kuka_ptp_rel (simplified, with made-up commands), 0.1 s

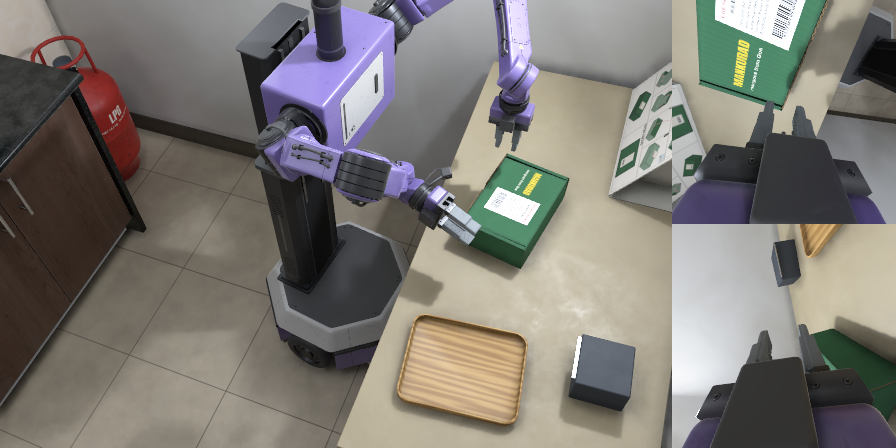R joints 121 19 37 138 -20 118 12, 482 -139 952, 96 -14 -24, -24 1 -97, 40. L joints 131 39 51 114 -41 -82 0, 449 147 967, 1 -1 -100, -99 -12 -1, 29. Torso joints 720. Base. Camera 786 -1059 2251, -36 49 -79, 86 51 -7

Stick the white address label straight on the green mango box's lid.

L: PTP_REL {A1 2.91, A2 3.79, A3 -2.07, A4 1.89, A5 0.24, A6 -1.85, A7 0.51}
L: GRIP(39.1)
